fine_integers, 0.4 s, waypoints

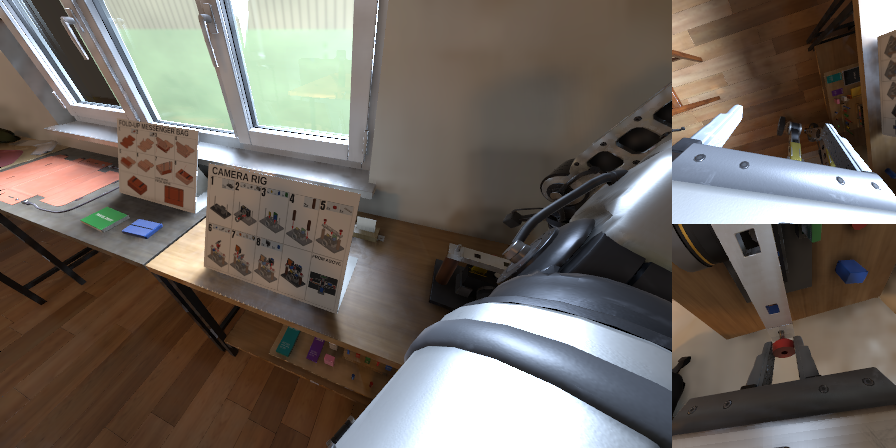R 8 -595 167, -45 -20 -87, 42 -91 0, 27. L 392 282 337, 15 0 -99, 0 -100 0, 110. Base. Head -40 41. Camera 105 -54 537, 58 -48 -66, -64 -76 0
773,-59536,16745,28706,6273,-7572,2725,39194,28154,33707,31293,-19,2329,11000,0,0,0,-7000,7196

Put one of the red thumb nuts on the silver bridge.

701,-59619,16241,28602,6487,-7657,2420,39231,28038,33698,31327,-231,2261,11000,-3,3,0,-6995,7197
